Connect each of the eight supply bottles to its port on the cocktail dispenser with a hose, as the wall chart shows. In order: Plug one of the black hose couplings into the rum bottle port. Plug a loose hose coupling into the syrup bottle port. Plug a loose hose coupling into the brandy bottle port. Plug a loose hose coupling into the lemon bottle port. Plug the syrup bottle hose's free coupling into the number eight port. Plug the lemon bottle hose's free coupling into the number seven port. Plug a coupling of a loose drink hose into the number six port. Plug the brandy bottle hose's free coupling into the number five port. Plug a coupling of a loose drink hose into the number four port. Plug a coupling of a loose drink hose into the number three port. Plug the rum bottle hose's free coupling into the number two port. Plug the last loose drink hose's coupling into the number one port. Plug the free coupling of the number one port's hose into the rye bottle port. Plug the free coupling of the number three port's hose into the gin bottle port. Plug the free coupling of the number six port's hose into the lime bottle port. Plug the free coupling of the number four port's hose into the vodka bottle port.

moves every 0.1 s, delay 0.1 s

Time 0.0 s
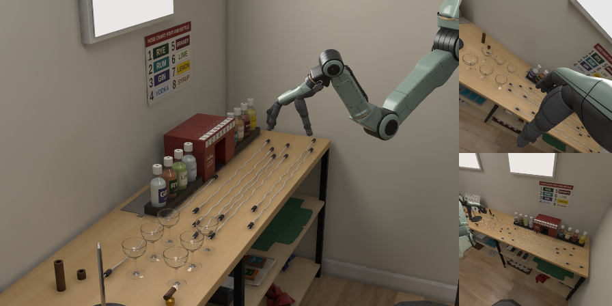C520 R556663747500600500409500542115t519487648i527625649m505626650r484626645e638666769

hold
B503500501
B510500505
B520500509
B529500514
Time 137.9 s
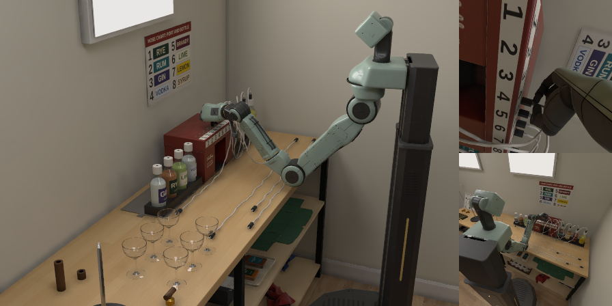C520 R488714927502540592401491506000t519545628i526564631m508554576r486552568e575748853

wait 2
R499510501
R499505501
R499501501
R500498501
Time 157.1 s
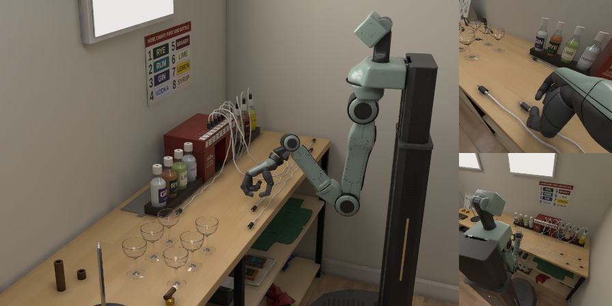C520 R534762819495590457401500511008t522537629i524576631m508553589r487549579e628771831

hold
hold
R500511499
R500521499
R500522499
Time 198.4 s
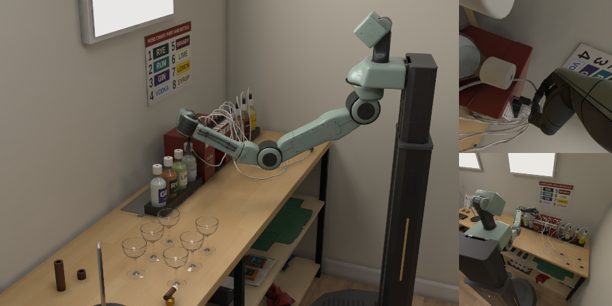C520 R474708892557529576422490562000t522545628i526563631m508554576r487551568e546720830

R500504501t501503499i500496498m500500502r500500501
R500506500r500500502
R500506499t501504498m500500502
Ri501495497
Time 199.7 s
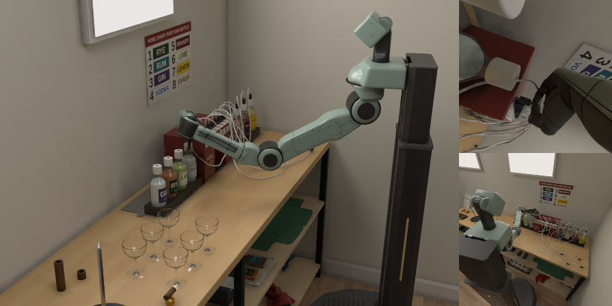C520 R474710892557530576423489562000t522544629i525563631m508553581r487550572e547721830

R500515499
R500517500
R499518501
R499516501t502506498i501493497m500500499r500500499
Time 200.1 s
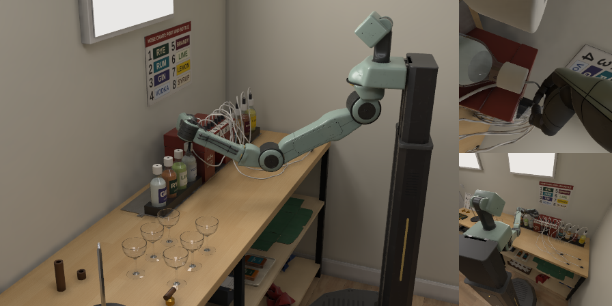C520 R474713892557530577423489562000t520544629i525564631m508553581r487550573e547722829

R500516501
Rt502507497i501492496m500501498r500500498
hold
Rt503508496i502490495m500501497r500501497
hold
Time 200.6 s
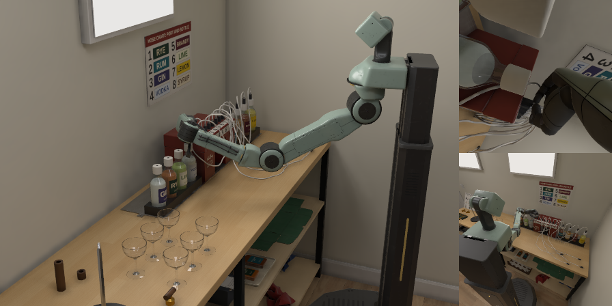C520 R474714891557530577423488562000t520545629i525565631m508553580r487550571e547722829

R500515501
R500510501m500500498r500501499
R500505501
R500501501
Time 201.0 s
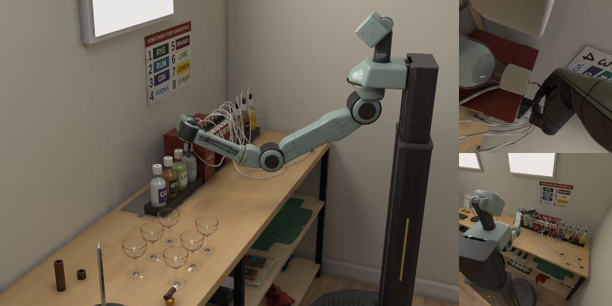C520 R474714891557530577423488562000t520545629i525565631m509554577r487551568e547722829

R500498501
Rt502505497i501495497m500499503r500499502
R501498501t501499498i499504498m500500507r500499506
Rt501494500i499510499m500497510r500496509
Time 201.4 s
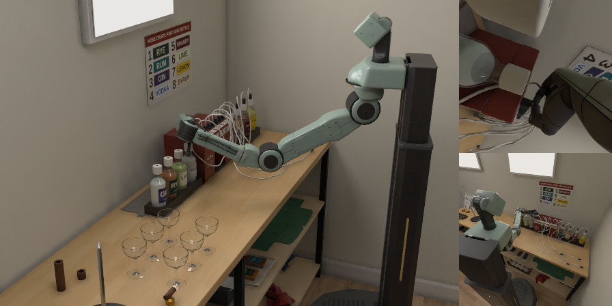C520 R474713891557529576422490562000t521544629i525564631m509553577r487552568e547722829

Rt501493500i499512500m499499505r500497508
Ri499508501m499500503r500499506
Rt500498500m500501505r500500503
Rm500501505
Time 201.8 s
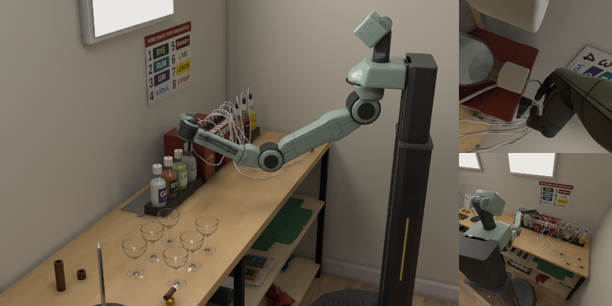C520 R474713892557529576422490562007t523537629i524575630m508552585r487548578e547722829

Rm500500503
hold
hold
R495490492499499501500t500498500i499503500
R492479486497498502500t500497500i499505500
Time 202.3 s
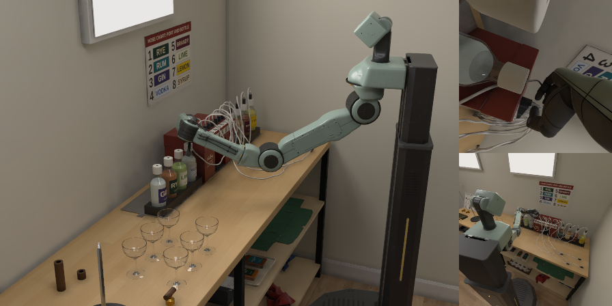C520 R474713892557529576422490562007t522537629i524575630m508552589r487548580e547722829

R503474494496498504500i499503500
R517473507495498505500i500501500
R525475515495497505500i500499500
R531476520496498505500
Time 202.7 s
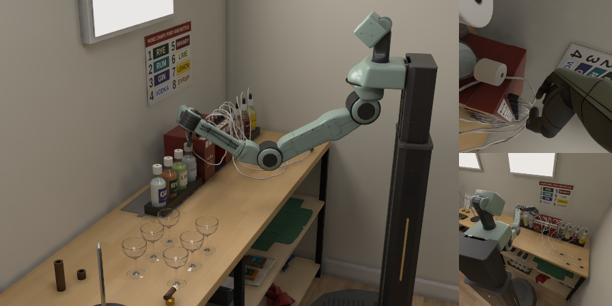C520 R476701890552538576421489560012t522535629i523579631m508552589r487548580e547722830

R536480522496498504500
R540483524496498504500
R543487525497499504500
R546491527497499504500
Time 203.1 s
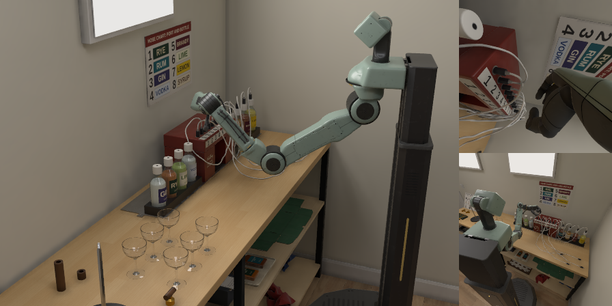C520 R493693900546546576419487557012t522534629i523579631m508552589r487548580e553729837

R546494527497499503500
R546498527497499503500
R546501526496499503500
R546504526496499502500
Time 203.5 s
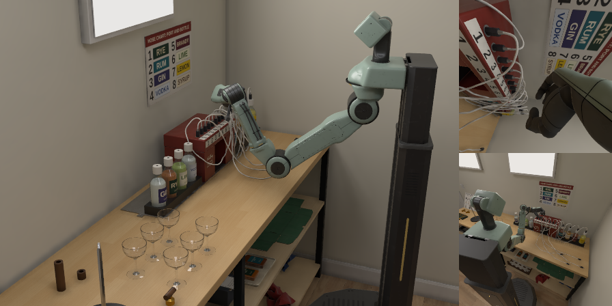C520 R510692910541552575418485555012t522534629i523579631m508552589r487548580e558735844

R545507527496499502500
R544510527496498503500
R544512527496498503500
R544515527495499502500
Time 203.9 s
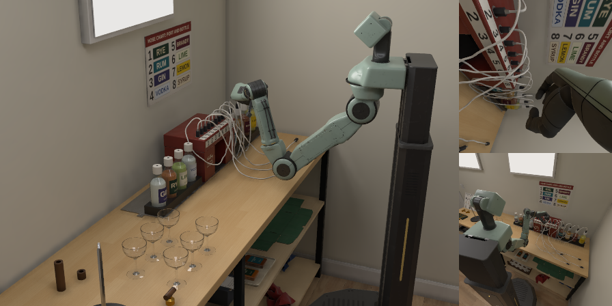C520 R530695922536558573417484553012t522534629i523579631m508552589r487548580e567742854

R543517527495499502500
R541519527495498502500
R540520527495498502500
R540522527495499501500
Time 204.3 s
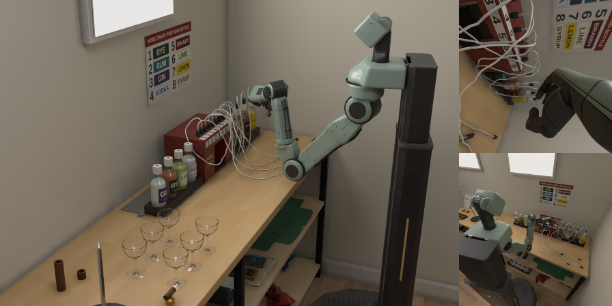C520 R551704935531565569416485551012t522534629i523579631m508552589r487548580e585749868

R539523527495498501500
R538525528495498501500
R537525528494498502500
R536526527494498502500
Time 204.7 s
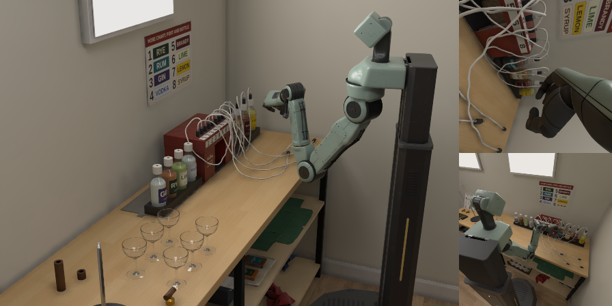C520 R568714947528571565414488550012t522534629i523579631m508552589r487548580e601755874

R536528527494498501500
R536529527494498501500
R535529526494498501500
R534530526494498500500
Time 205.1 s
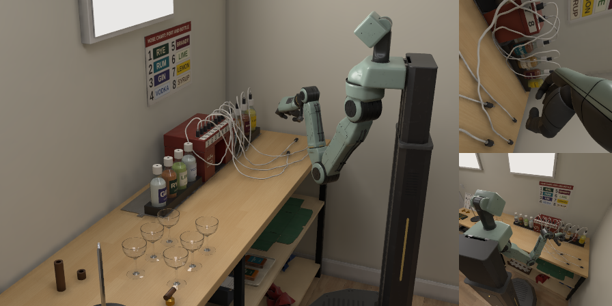C520 R582725957525576560413490548012t522534629i523579631m508552589r487548580e613758876

R534531525494498500500
R533533524493498501500
R532535523493497501500
R530537521493497501500
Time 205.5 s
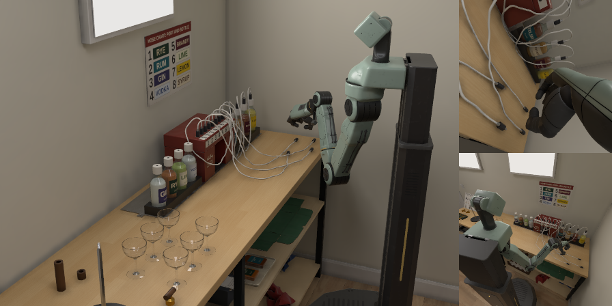C520 R597740968522582552412494546012t522534629i523579631m508552589r487548580e624759876

R528538519492497500500
R520536513492497500500
R512530508494498501500
R505518503496499500500
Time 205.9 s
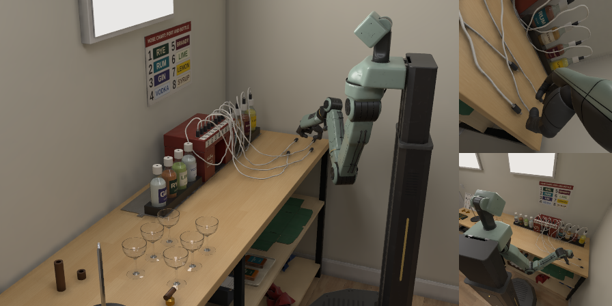C520 R608756975519588543409499542012t522534629i523579631m508552589r487548580e632759877

hold
hold
hold
R500500500
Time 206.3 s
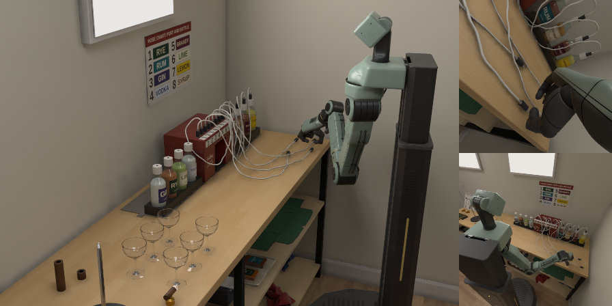C520 R609761976519590540409501541012t522534629i523579631m508552589r487548580e632759877

R500505500
R499515500500499500500
R499521500500498500500
R500520500501498501500
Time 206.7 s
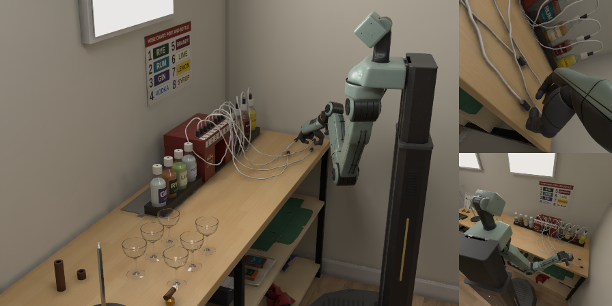C520 R609764976518590540409501541012t522534629i523579631m508552589r487548580e632760876

R501516500
R501513500
R500509500
hold
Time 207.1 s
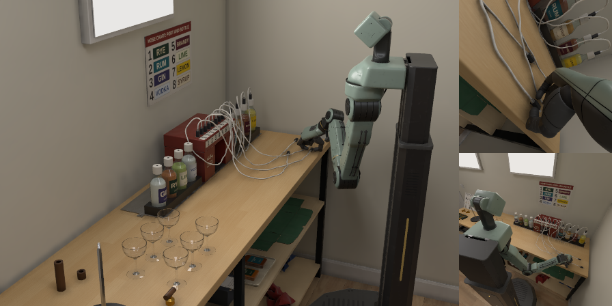C520 R609772976517590541408500539012t522534629i523579631m508552589r487548580e633762872

hold
Rt500501500i500499501
Rt500505500i500496501
hold
Ri500495500
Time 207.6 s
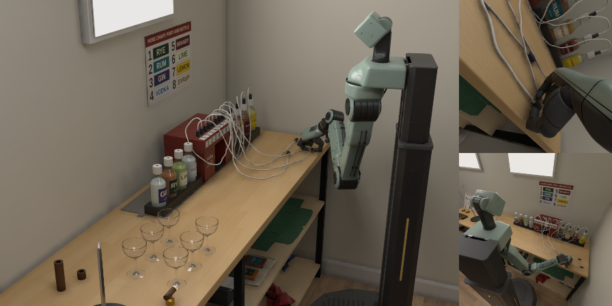C520 R609772976517590541408499539010t522535629i523578630m508552589r487548580e633762872

Ri501495500
Rt500501500i501495500
Rt500501500i500495501
Rt500497500i500500501
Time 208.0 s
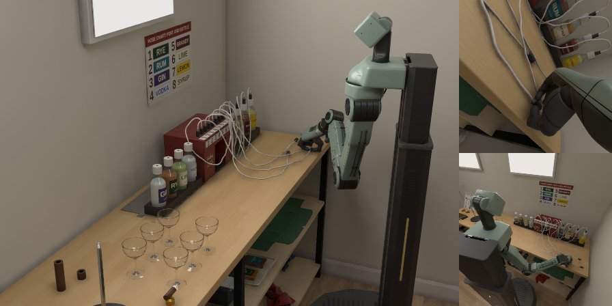C520 R609772976516590541408499539004t522539629i524573630m508552589r487548580e633762872

Rt501503498i501496498m500500499r500500499
Rt501508496i502492496m500500496r500500496
Rt501512495i502488495
Rm500500496r500500496
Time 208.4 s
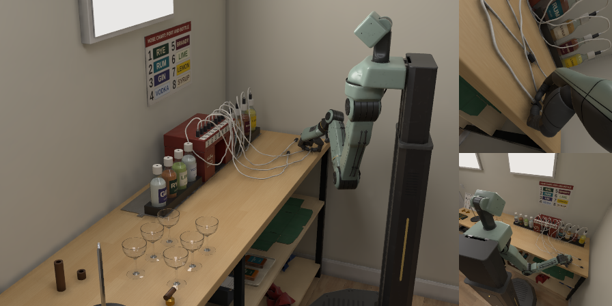C520 R609772976517590541408499539002t522540628i525571629m508552587r487548577e633762872

Rm500500496r500500497
Rt501511496m500500496r500500497
Rm500500496r500500497
R500502499i502489495m500500496r500501497
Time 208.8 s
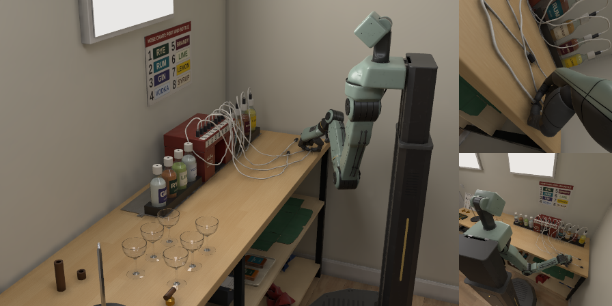C520 R609772976517590541408499539002t522540628i524570630m508552582r487548574e633762871

R499497497497501503500
R496491494493502507500m500501497r500501497
R488486487492503511500i502490495r500501497
R479484477490504513500t501506497i501493497m500501498
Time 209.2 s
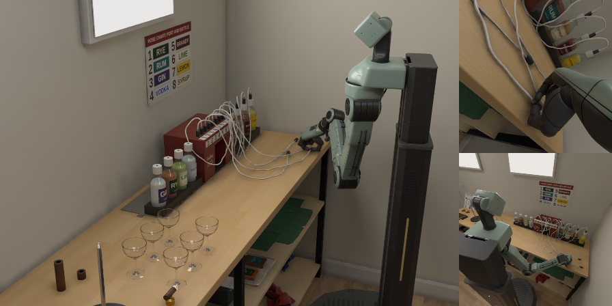C520 R608770975513592536409496541002t522541628i524570630m508552578r487549570e633762873

R472486469490504513500t501505498i501494498m500501498r500502498
R468487466490503512500t501507497i501493497
R466490464491503512500t501508497i501492496
R466491464491503512500t501509496i502491495
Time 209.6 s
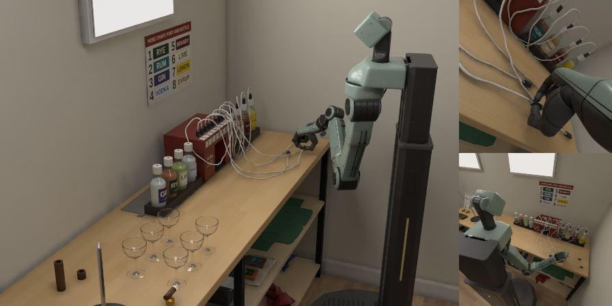C520 R596764962496597523413486547002t522541628i524570631m508554575r487551567e632763870

R466492463491502511500t501510495i502490494
R467492464492502510500t501511495i502489494
R467493464492503511500
R467493463492503511500
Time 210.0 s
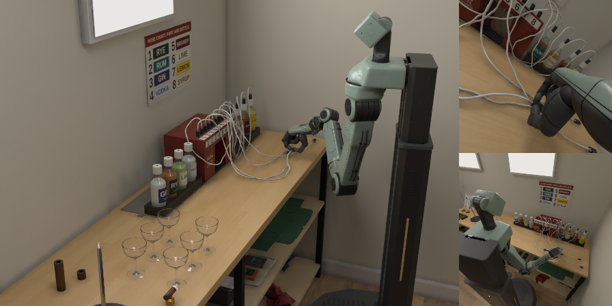C520 R580760946481597511418478553002t522541628i524570631m508554575r487552567e630766862

R467493463492502510500
R467493463492502510500
R467492463492502511500
R467492463492503511500
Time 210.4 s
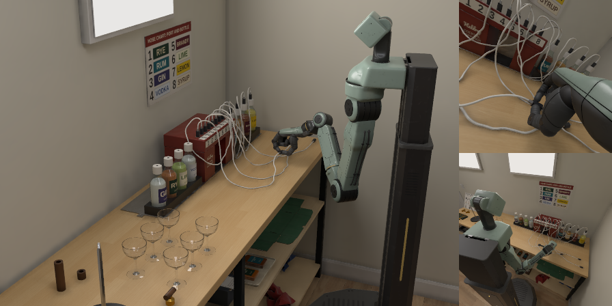C520 R565757929466594501425472560002t522541628i524570631m508554575r487552567e628769852

R468492463492503511500
R468492463492503511500
R469491463492503511500
R469490462492503511500
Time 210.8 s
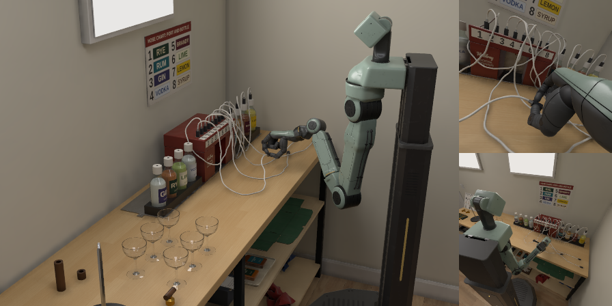C520 R548753910450586491433468568002t522541628i524570631m508554575r487552567e630771839

R469489462493503511500
R469489462493503511500
R469488463492503511500
R469487463492503511500
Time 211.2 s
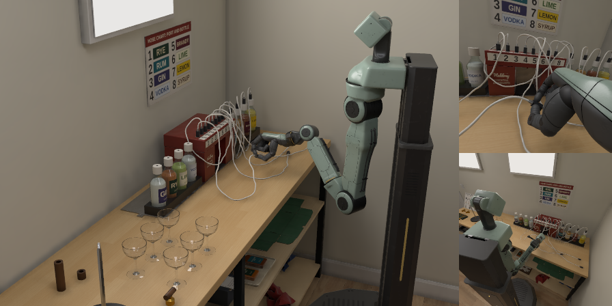C520 R535748895438578486441466573002t522541628i524570631m508554575r487552567e632771833

R469487463492503511500
R468486464492504511500
R468485464492504510500
R468484464492503510500
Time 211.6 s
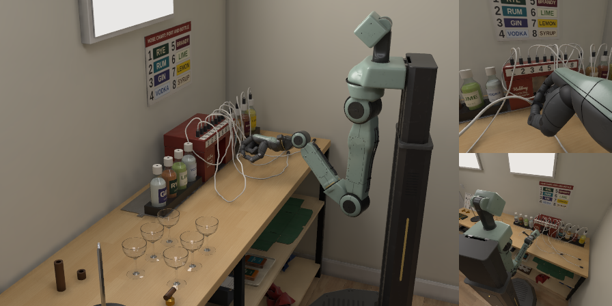C520 R519741877425563481452468581002t522541628i524570631m508554575r487552567e635771830

R467484466492504511500
R466484466493504511500
R466483467493504510500
R465482468492504510500
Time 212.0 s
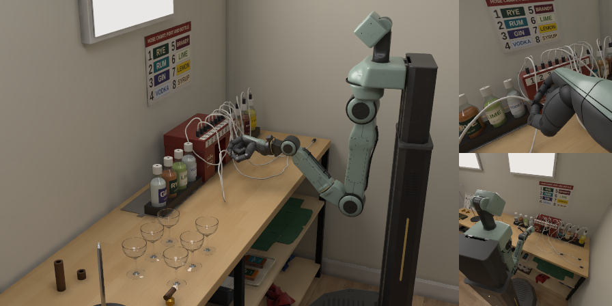C520 R506734864416551480461470587002t522541628i524570631m508554575r487552567e632771831

R464482469492503510500
R463482469493503510500t501507497i502491495
R463482470493504510500t501506498i502492496
R462482472493504510500t501504499i501495497
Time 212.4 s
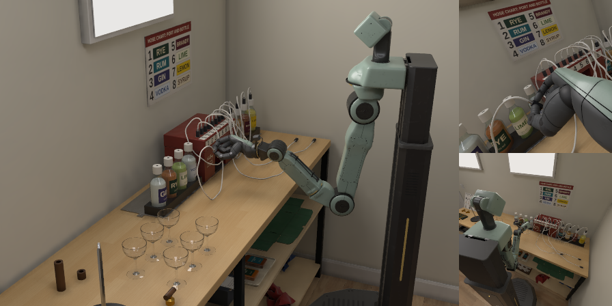C520 R489726850409535480470475592002t522541628i524570631m508554575r487552567e619770830

R461482473492504510500
R460483474492505510500i501494497
R458485476492505511500t500505498
R457486477492505512500
